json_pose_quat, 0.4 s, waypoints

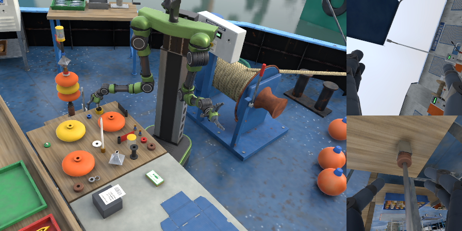R 273 -536 597, 42 -2 -91, 8 100 2, 65, tips 0 -42 145, 12 41 147, -12 41 147. L 402 524 1099, 59 55 59, 43 40 -81, 126, tips 0 75 145, 12 -74 147, -12 -74 147. Base. Camera 1805 745 2178, -73 -27 -63, -42 90 10
{"right": {"position": [0.273, -0.536, 0.597], "rotation": [0.216, 0.042, 0.975, -0.001], "gripper": 0.065, "thumb": [0.000, -0.042, 0.145], "index": [0.012, 0.041, 0.147], "middle": [-0.012, 0.041, 0.147]}, "left": {"position": [0.402, 0.524, 1.099], "rotation": [0.817, -0.418, 0.181, -0.354], "gripper": 0.126, "thumb": [0.000, 0.075, 0.145], "index": [0.012, -0.074, 0.147], "middle": [-0.012, -0.074, 0.147]}, "base": [0.000, 0.000, 0.000]}

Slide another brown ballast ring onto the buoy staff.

{"right": {"position": [0.329, -0.540, 0.777], "rotation": [0.215, 0.039, 0.976, -0.001], "gripper": 0.066, "index": [0.012, 0.042, 0.147]}}
